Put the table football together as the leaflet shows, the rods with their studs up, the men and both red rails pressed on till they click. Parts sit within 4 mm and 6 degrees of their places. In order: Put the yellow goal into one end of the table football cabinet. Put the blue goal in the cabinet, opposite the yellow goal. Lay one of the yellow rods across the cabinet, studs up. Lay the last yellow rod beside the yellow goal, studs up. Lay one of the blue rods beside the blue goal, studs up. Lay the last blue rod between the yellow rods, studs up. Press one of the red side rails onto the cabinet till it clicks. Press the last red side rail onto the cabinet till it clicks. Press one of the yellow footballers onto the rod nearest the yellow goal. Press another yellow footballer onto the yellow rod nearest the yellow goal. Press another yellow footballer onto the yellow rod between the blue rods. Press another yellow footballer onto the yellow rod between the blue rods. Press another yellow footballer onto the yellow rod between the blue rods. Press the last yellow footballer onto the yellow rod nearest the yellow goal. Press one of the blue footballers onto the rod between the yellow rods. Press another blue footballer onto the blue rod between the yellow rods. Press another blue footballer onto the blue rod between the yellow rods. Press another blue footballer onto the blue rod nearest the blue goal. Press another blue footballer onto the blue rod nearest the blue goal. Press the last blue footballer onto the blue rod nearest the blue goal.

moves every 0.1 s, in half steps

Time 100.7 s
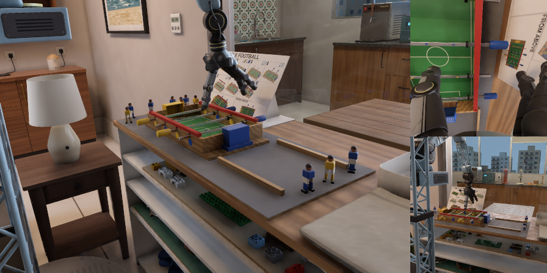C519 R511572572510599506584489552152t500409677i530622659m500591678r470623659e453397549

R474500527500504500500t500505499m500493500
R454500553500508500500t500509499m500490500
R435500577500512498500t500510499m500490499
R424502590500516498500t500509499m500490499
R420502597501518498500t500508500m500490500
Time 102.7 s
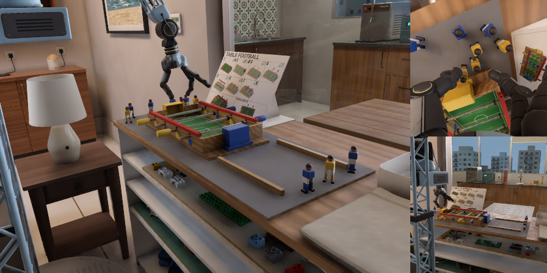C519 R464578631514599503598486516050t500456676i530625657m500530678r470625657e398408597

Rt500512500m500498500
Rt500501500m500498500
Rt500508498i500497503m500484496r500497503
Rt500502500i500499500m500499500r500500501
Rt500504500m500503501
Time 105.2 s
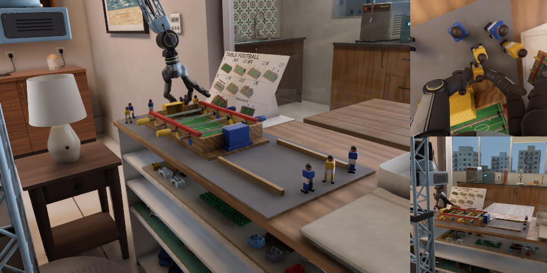C519 R464589630514599503597486517019t500477676i530623658m500520679r470622659e402416599

Rt500514494i500496504m500477489r500497502
Rt500519492i500493506m500471486r500493505
R498486499500504500500i500492506m500473487r500492506
R498462499500510500500i500492506m500472487r500495504
R499434496502524501500i500493505r500498501
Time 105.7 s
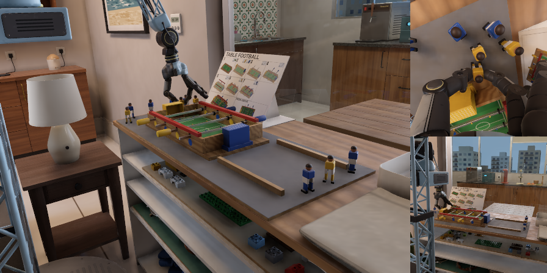C519 R464585630514599502598486514015t500479675i530613667m500517677r470609670e400414599

R500412492503538503500i500493504
R501402479501548504500
R501406463501554504500i500495503m500473487r500502498
R502422444500558502500i500493504e470482497
R507442424499560502500e484494500
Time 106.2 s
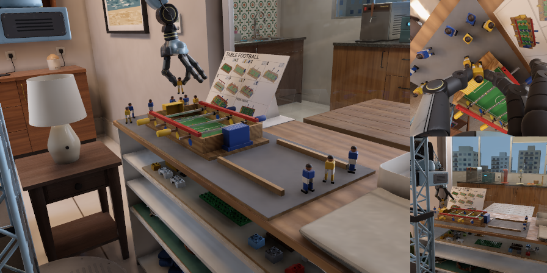C519 R464562623511599499595489471015t500479675i530604672m500517677r470602674e388398594

R508466411499560502500e500504502
R509484405499560502500
R509502400498560500500i500497501
R509514399498558500500
R507534407498554499500
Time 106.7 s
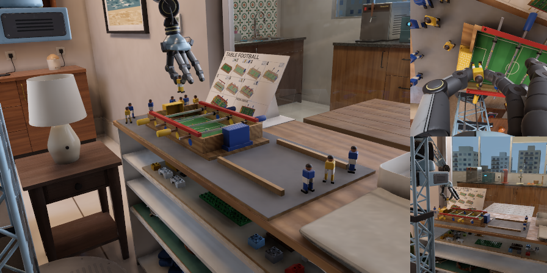C519 R467558598507600494566490425015t500479675i530598675m500517677r470602674e389395592

R507556422498548499500i500497501
R503564448498538499500e544580536
R500558475498524500500
R498538492498512500500
hold
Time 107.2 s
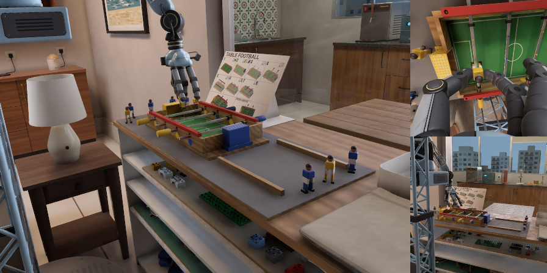C519 R468572586505599490541489409015t500479675i530595676m500517677r470602674e396405596

hold
R498502499
R500508498502498500500
R499514496502496501500
R499516496502496501500
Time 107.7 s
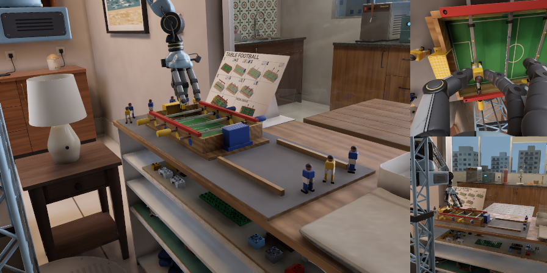C519 R468573586505599490542489410015t500479675i530595676m500517677r470602674e398406596

R499516496
R498516499
R498520500
R498524500
R498528499
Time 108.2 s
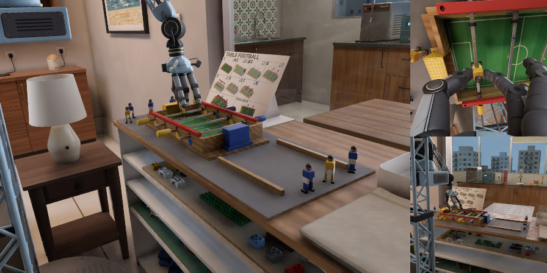C519 R468578586504599490543490410015t500479675i530595676m500517677r470602674e402408596

R500528498
R500526498
R498522499
R497516497
R497512497
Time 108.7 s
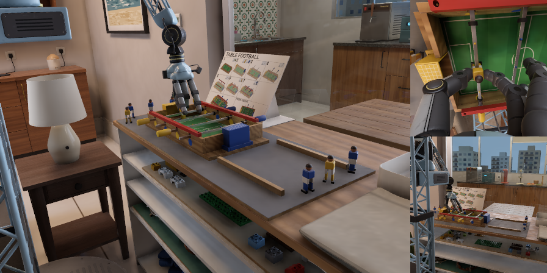C519 R468584586504599490542489410015t500479675i530595676m500517677r470602674e405412597

R498510499
R498512499
R498514499
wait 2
R498510499t500509497m500486495r500503498
R498508499t500499500m500499500r500501500
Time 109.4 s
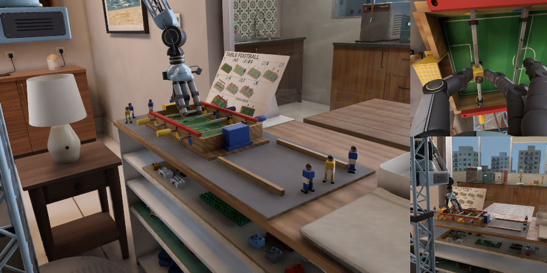C519 R468585586505599491542490410015t500479675i530595676m500518677r470602674e406413597

R498506499m500500501
Rt500499500m500499500
R498504499t500499500m500500499
R498496499t500499500i500502499m500501499
R497476497502494500500t500494500i500507497m500506499r500505497e493510506
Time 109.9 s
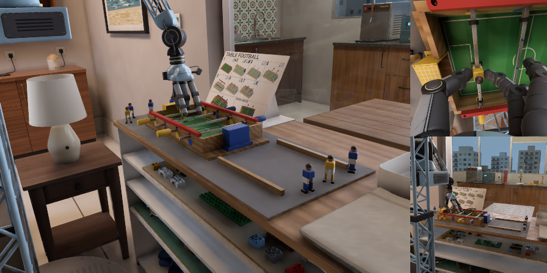C519 R468585586504599491542490410020t500477675i530595676m500520678r470602674e406413597

R495452497502488500500t500493500i500516491m500508500r500513491e485488500
R484424502502476500500i500517490m500506501r500511493
R469408508500468500500t500498501i500516489r500513490
R442414515500460500500i500513490m500500501r500511491
R421432522500454500500i500510492r500509492
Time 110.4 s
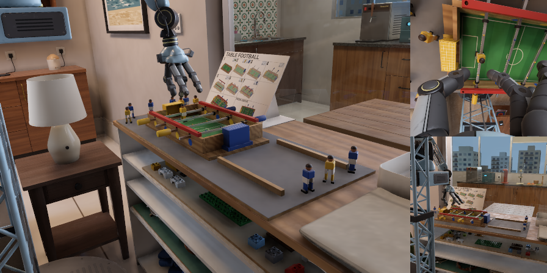C519 R462566588507600493562490422033t500471676i530617663m500527678r470616664e395395590

R406456528500452500500r500509492
R398474530500450500500i500504498r500505496
R396488531500448500500i500503498r500505496
R396496531500448500500r500504496
R396506531500450498500r500502498
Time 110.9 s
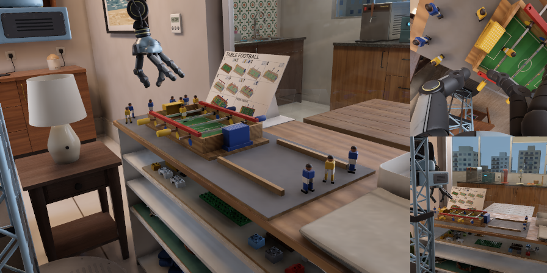C519 R436558596510599497591490459032t500471676i530624657m500526678r470623659e382382583

R394512531500450498500r500502498
R397524533500452498500r500504497
R402538529500454498500
R417562523500458498500r500502498
R439578518500464498500
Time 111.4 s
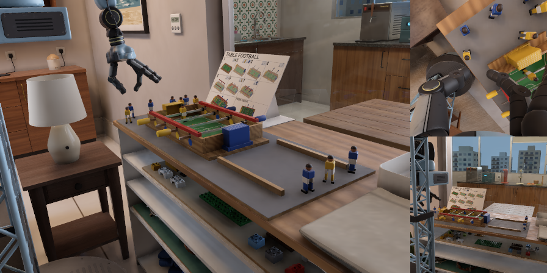C519 R411566604514599501599486502032t500471676i530624657m500526678r470625657e375384587

R468576510500476498500
R488558501500486500500
R495530497
R500510498
hold
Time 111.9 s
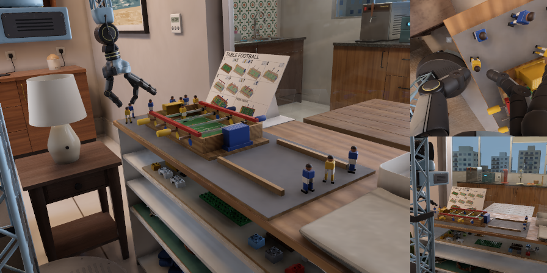C519 R407579606514599502598486514032t500471676i530624657m500526678r470625657e382394593

hold
R500514498500498500500
R500528498
R498540499
R498542499502498500500
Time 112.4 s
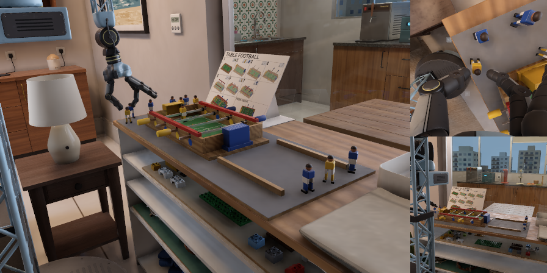C519 R407583606514599502598486515032t500471676i530624657m500526678r470625657e385399595

R499536496
R497526497
R498514499
hold
hold
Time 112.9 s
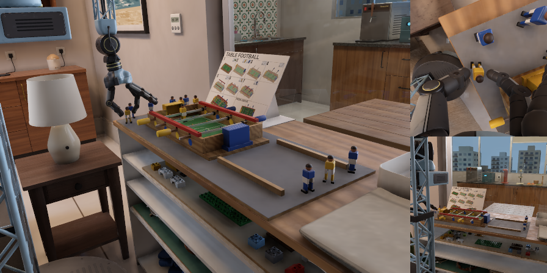C519 R407589606514599503598485516032t500471676i530624657m500526678r470625657e390404597

hold
R498502499t500504500m500496500
Rt500506500m500494500
Rm500494500
Rt500506500m500494500
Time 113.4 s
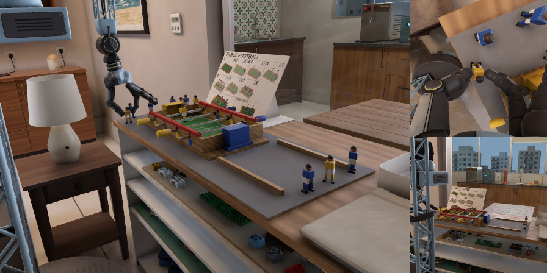C519 R407589606514599503598485516023t500475676i530624657m500522678r470625657e391404597

Rt500506500m500494500
Rt500506500m500494500
Rt500506497i500498502m500489495r500497502
Rt500513494i500493506m500478490r500493506
Rt500518491m500470485r500493506
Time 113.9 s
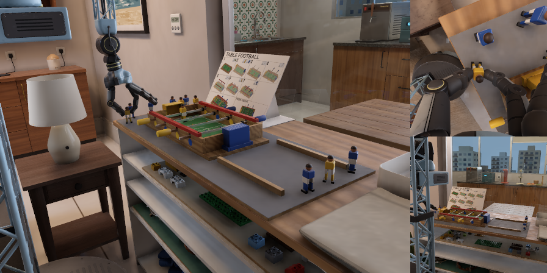C519 R407589606514599503598485516016t500478676i530622659m500518678r470622659e391404597

Rt500519492i500492506m500472487r500492506
R498490499500504500500t500519492i500492506m500471486r500492506
R498470499500510502500i500492506r500492506
R505444495500518502500i500492505r500492505
R515424488500530502500i500492505r500492505
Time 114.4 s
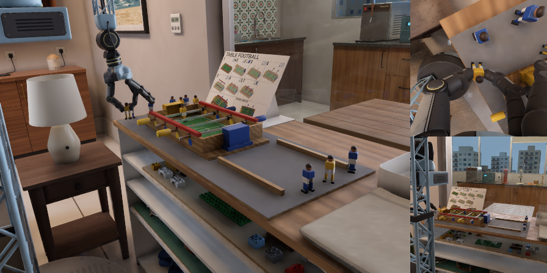C519 R407583606513599503599486509015t500479675i530610668m500517678r470610668e387398594

R534420479500540502500i500492505r500492505
R552434468501548504500i500492505r500492505
R570454459501552504500i500493504r500492504
R579472453499554502500e504504501
R581486452498554500500e506522515
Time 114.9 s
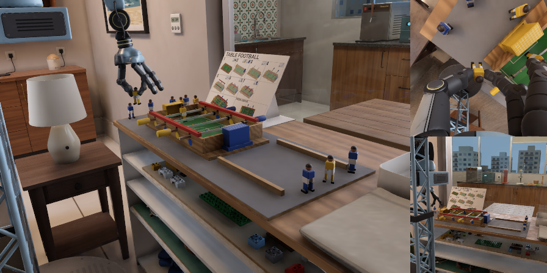C519 R423567597510599498594490466015t500479675i530599675m500517678r470598675e384385585

R579496453500554500500i500498500r500497501e514532523
R584502449500552500500e525542526
R586506449498550499500i500498501r500498501e530548529
R582512448498548499500i500497501e537556532
R580516450500542498500e545558530
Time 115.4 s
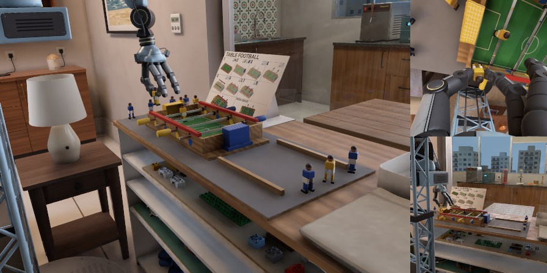C519 R445567584507599492568489427015t500479675i530596676m500517678r470595676e392389587

R568524458500532498500e547562529
R543530473500522498500
R515528488500512498500
R501516496
hold
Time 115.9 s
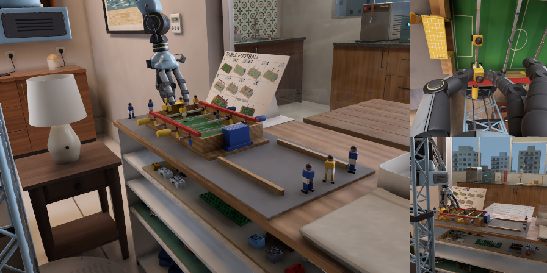C519 R455572578506599490553488416015t500479675i530594676m500517678r470595676e400396590

hold
R498502499
hold
hold
R498504499
hold
